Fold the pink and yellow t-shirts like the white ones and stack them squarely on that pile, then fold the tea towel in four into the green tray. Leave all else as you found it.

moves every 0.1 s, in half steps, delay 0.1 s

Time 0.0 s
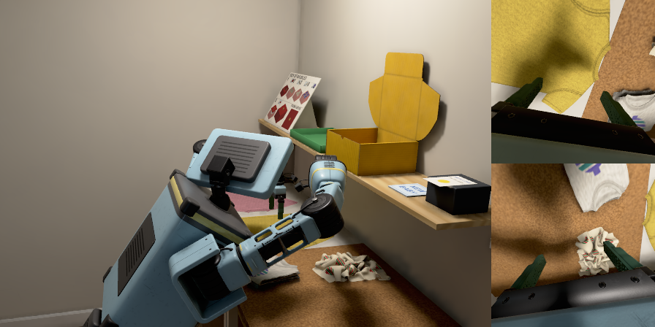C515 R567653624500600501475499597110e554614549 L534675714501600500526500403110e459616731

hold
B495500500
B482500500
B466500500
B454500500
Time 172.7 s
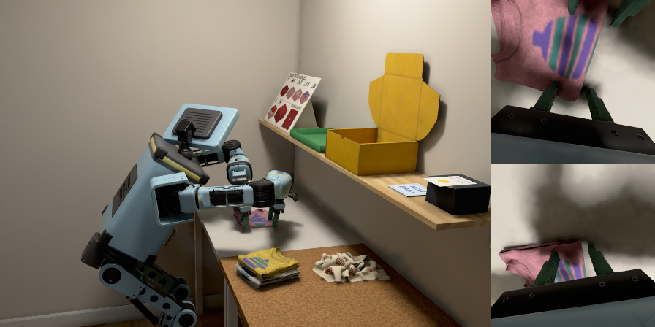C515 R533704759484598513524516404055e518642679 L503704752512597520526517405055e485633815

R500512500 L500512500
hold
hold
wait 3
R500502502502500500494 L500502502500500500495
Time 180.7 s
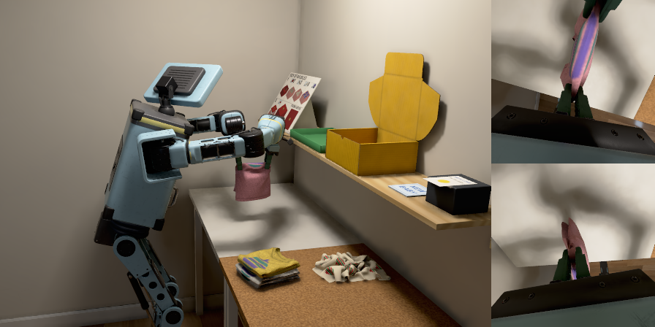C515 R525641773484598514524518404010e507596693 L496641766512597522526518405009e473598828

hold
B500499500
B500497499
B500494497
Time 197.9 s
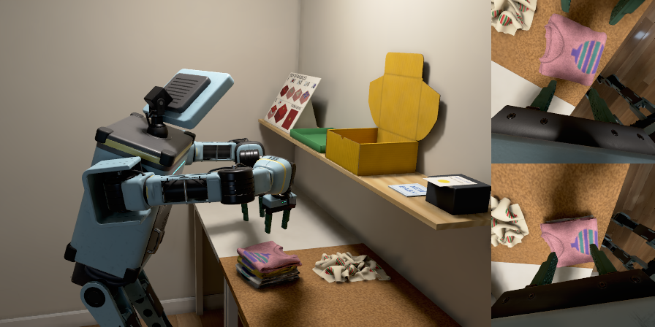C515 R529657628493599510418500443062e495595554 L511657653510598486418500443062e499614737

B504496509
B510489523
B518481539
B524475552
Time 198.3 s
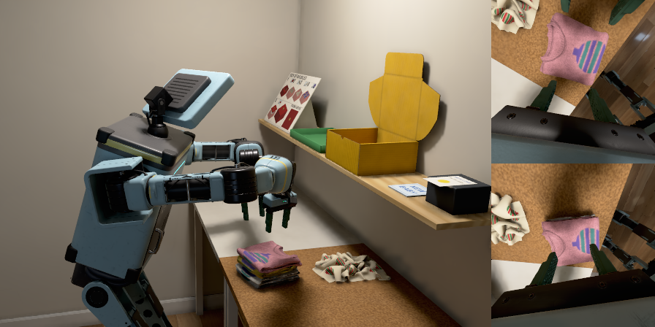C515 R530657630493599510420500441062e499595555 L512657654511598486420500440062e498614737

B527471560
B528470563
B528472561
B525475554
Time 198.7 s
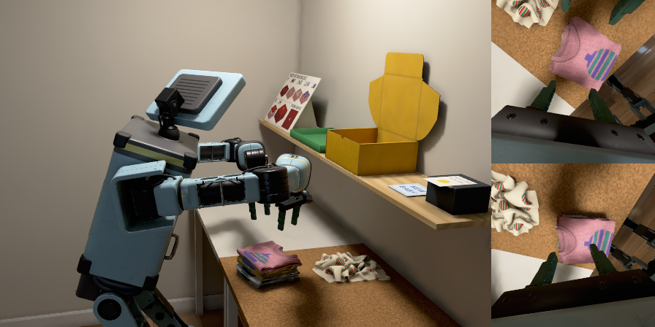C515 R540657637491599509431500428062e522595559 L518657658513598488431500427062e489614738

B519480543
B513486529
B506494513
hold
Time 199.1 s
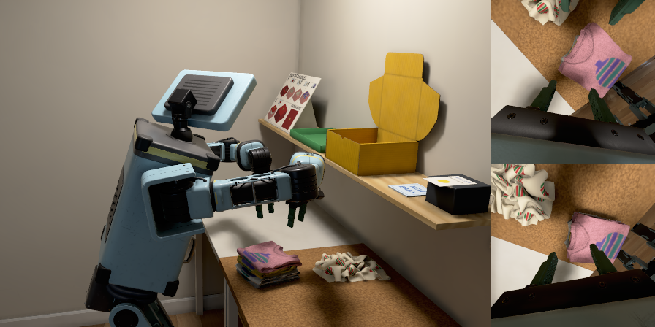C515 R547657645490599507441500419062e540595565 L522657663514599490442500419062e483614738

hold
R502500490500494500500 L504502504500502500500 B500499501
R508502476500490500500 L512504504500504500500
R512504468500488498500 L516506506502506502500
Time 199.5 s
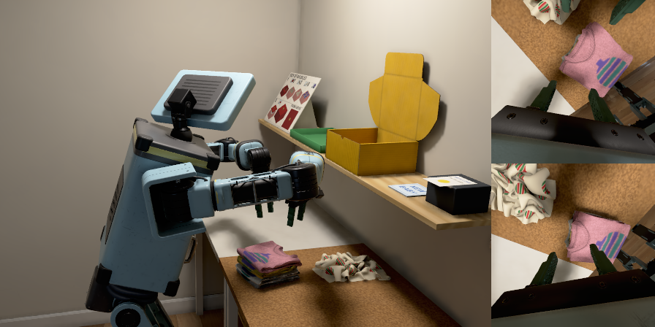C515 R547657645490599507443500418062e540595565 L522657664514598490442500419062e482614738

R510502468500486498500 L514506508502508502500
R508500468500484498500 L514506510500508500500
R510502466500482498497 L516506510500506500497
R512504464500482498500 L518506510502506502500
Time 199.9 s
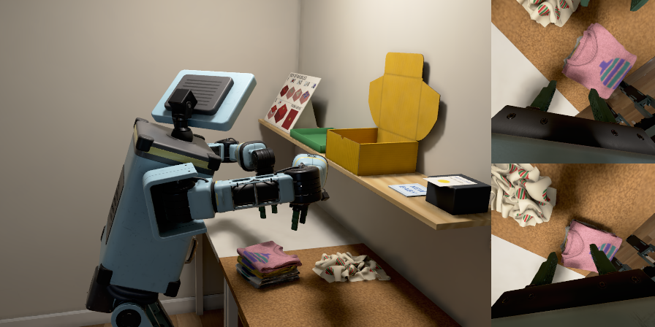C515 R549658638491599506452501412062e541595558 L526659665513599490438500422062e483615738

R514506462500482498500 L518508508502508502500
R514506462498480498500 L520508510502510502500
R511506460498478498500 L520508510502510502500
R511504460500478498500 L520510510502510500500
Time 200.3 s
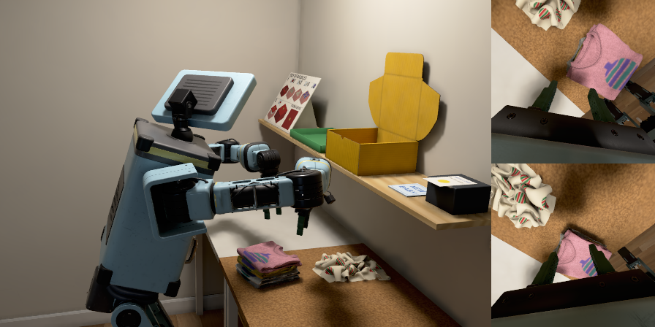C515 R552659630492600505466502406059e542596551 L530660667511599490433500426059e483615737

R513506460500478498497 L520510510502510500497
R515506460500476498500 L520510510502510502500
R515508460500476498500 L520510510502510502500
R514508462500476498500 L522512510502510502500
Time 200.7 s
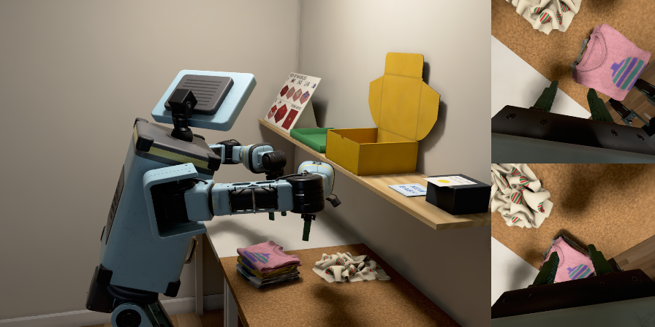C515 R554660621493600503483502402056e541597544 L534662669509599491428500431056e484616736

R514508464500476496500 L522512510502510502500
R516510466500474496500 L522512510502510502500
R514510468498474498497 L520512508502512502497
R514510468498474498500 L522512508502512502500
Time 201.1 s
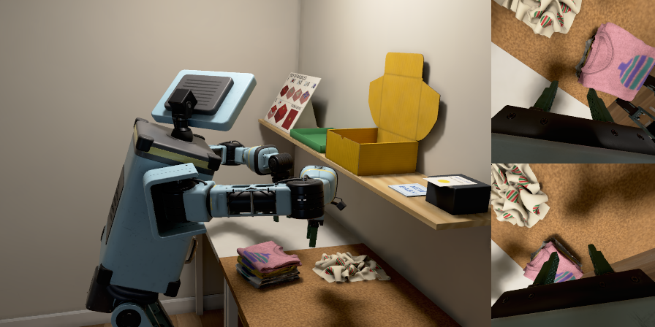C515 R557662612495600502502502400056e540598537 L539665671507599492422500437056e486617734

R514512470500474496500 L522512510502512502500
R512512474500472496500 L520512510502512502500
R512512478500472498500 L520514508502512500500
R512512484500474498500 L520514508502512500500
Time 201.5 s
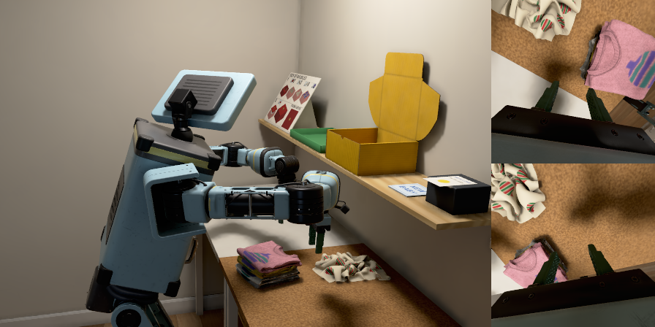C515 R560664606497600501522501402056e539599532 L544668673504600493417499445053e488618732

R512512488500474496497e498498492 L520514508502512502497
R510512490500472496500 L520514506502512502500
R508512494500470496500 L518514506502510502497
R508514498500468498500 L518514506502508502500
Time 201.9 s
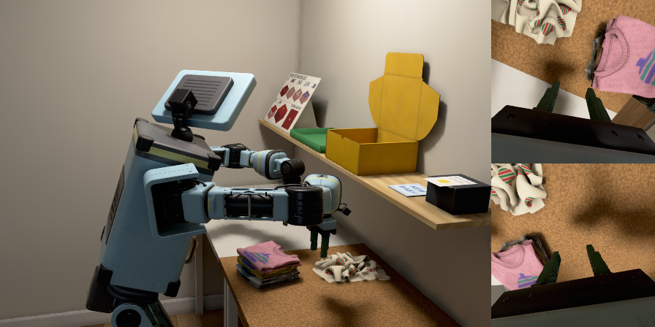C515 R563667603499600500542500409050e539600530 L548671674502600494412499453050e490618730

R508512502500466500500 L518514504502508500500
R508514504500466500500 L518516504502506500500e510498490
R510516504500466500497 L518516504502506500500
R512516504500464500500 L518514502502506500497
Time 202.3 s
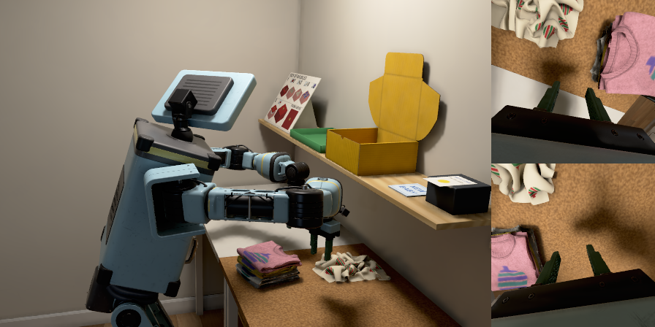C515 R564670603500600500563500423050e539602531 L552674675501600495409499458049e492619727

R514516504500464500500 L516514502502506500500
R514518506500466500500 L516514502
R514518506500466500500 L516514502500504498500
R516518506500466500500 L516516502502506498500
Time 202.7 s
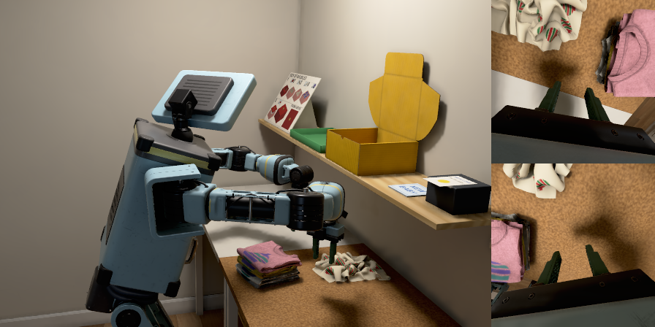C515 R567674604500600500582500442047e540604533 L556677676500600497408499461046e494620724

R516518508500468500497 L516516502502506500500
R516518508500468500500 L514516498500506500497
R516518508500468500497 L514514498500506500500
R518518510500470500500 L512514500502504500500
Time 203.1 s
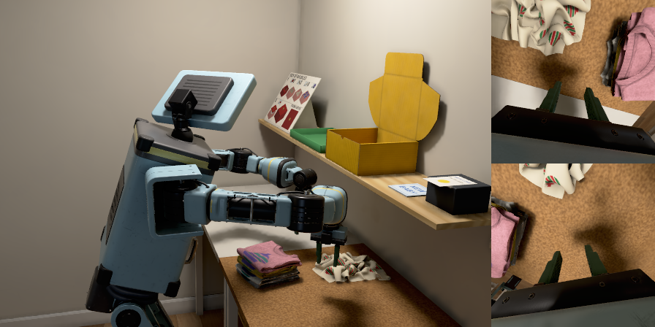C515 R571678605500600500594500465044e540607536 L559681676501600497406500466043e496621722

R518518510500472500500 L512514500502504500500
R516520510500472500500 L512514498502504500500
R516518510500472500500 L512514498502504500500
R516516510500474500500e502504520 L510514498502504500500
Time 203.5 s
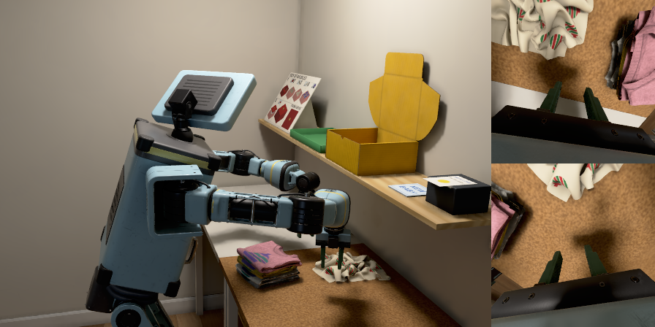C515 R574682607500600500599500486043e541610540 L562684676500600498405500469043e497622719

R514516512500476500497 L510512498500504500497
R514516512500476500497 L510510498500504500500
R514516512502476500500 L508512498500504500500
R514514510502480500500 L508512496502504500500
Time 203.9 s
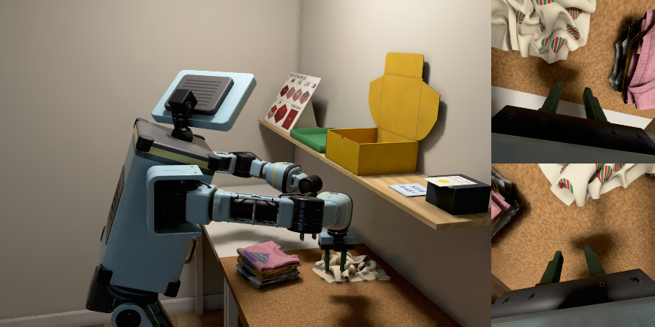C515 R578685610500600499600500506040e542611544 L564686675500600499404500472040e499623716

R512514510500482498500 L508510496502504500500
R510512510500482498500 L506508496
R508512508500484500500 L504508500500502500500
R504506506500490500500 L502506500
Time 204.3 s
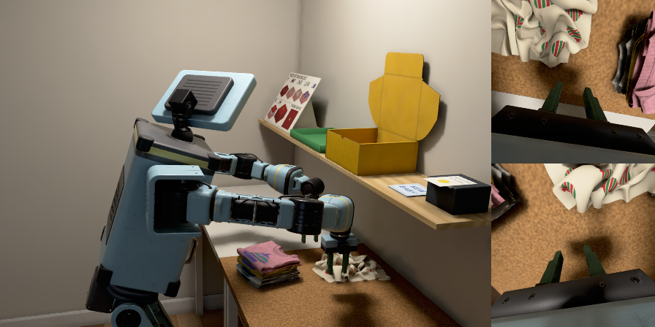C515 R581688612500600500598500521040e542614547 L565689674500600500403500474040e500624714

R502502502
hold
hold
L508506490502500496500
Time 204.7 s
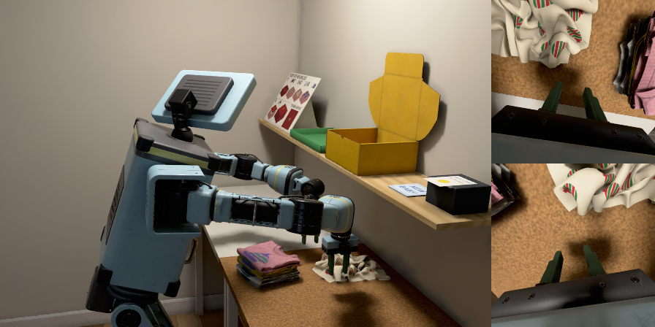C515 R581689612500600500597500525040e542614549 L566689674500600500403500475040e500625713

L516514480502500490496
L518520474502500488500
L520522474504500486497
L520526476504500484500
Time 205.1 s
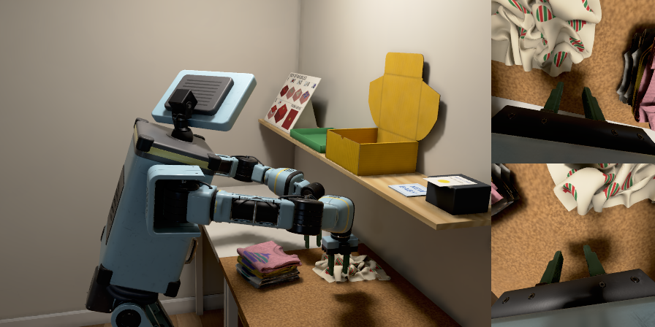C515 R581689612500600500597500525040e542614549 L569693670507600501403507475033e501626711

L518530482504500486500
L516532486504500490500e506508482
L514532490
L510532494
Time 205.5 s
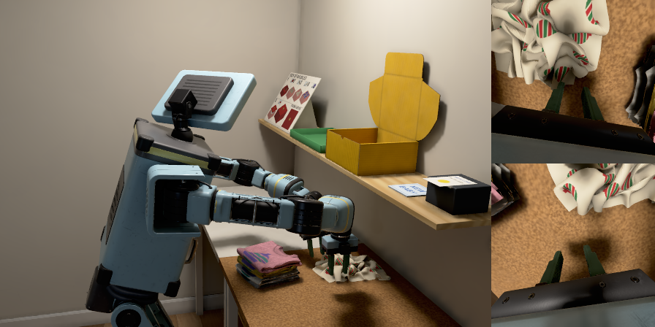C515 R581689612501600500597499525040e542614549 L573699666516599504404516475033e502629707

L504532496
L502524500
L502520500
L500516500
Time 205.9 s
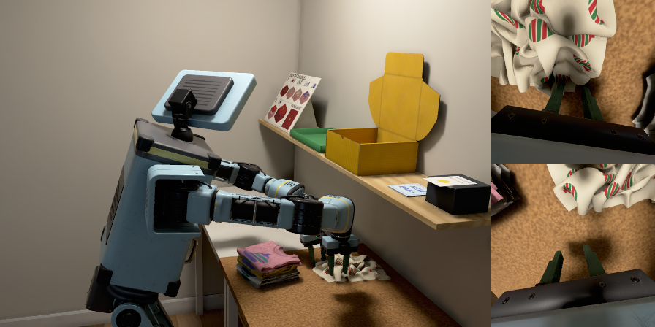C515 R581689612500600500597500525040e542614549 L574705665516599504404516475033e502632704

L498514500
hold
hold
hold
hold
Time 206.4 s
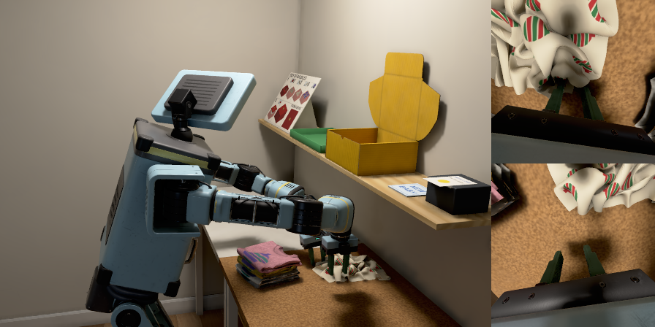C515 R581689612501600500597500525040e542614549 L574707665516599504404516475033e502633703

L502506500498500500496
L504506500498500500492
L506506502500500500500
L506504502500500500496
L508504502
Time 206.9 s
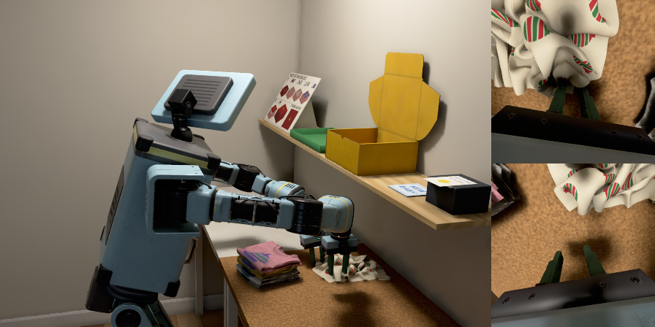C515 R581689612501600500597499525040e542614549 L574707665515599504404516475026e502633702

L508502502500500500495
L510504504
L508502502500500498496
L506502502
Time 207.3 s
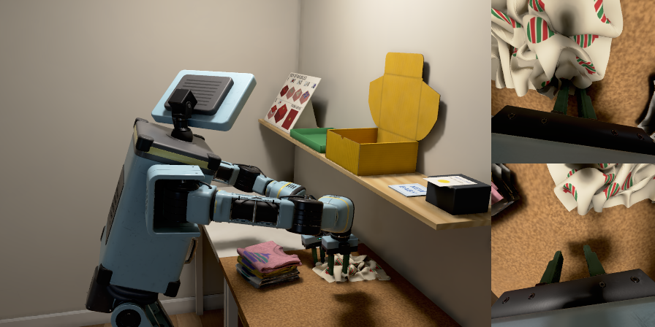C515 R581689612501600500597499525040e542614549 L575707666514599504404515475018e502633701

L506502502500500498493
L510502502500500498493
L510502502500500500495
hold
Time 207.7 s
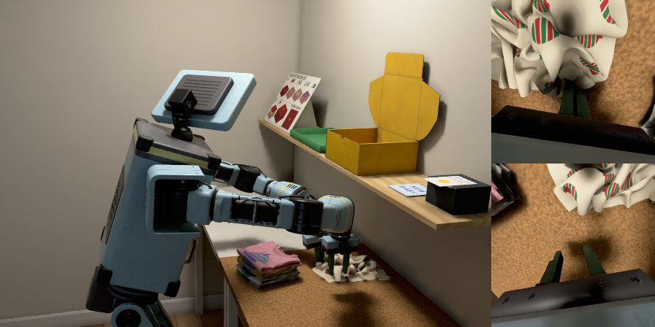C515 R581689612501600500597499525040e542614549 L576707666516599504404516475004e503633700

hold
hold
L498502502500500502500
L496502504498500504500
L492502506498500506500
